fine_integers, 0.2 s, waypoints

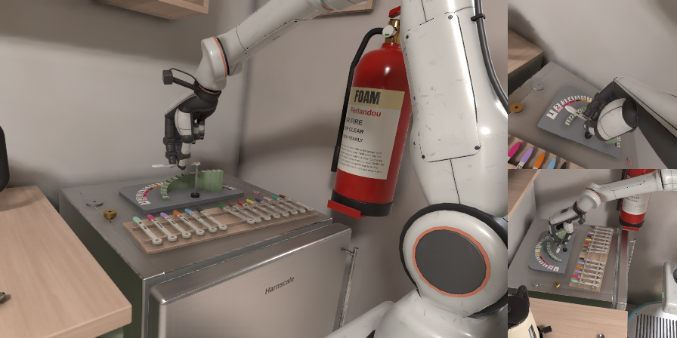R 713 41 119, -1 0 -100, 100 -4 -1, 5, tips 21 52 176, 34 78 178, 9 79 178, -15 61 80, -31 59 72. Base. Camera -49 430 321, 74 -63 -24, -62 -78 11
71252,4061,11929,-22561,-21782,40,504,2113,5202,17645,3351,7806,17842,903,7867,17808,-1469,6121,7953,-3132,5950,7218,0,0,0

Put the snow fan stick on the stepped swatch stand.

71341,3882,11622,-22747,-21581,57,0,2313,6702,17145,3251,7006,17542,803,7167,17508,-1503,6169,7914,-3067,5942,7218,2,0,0
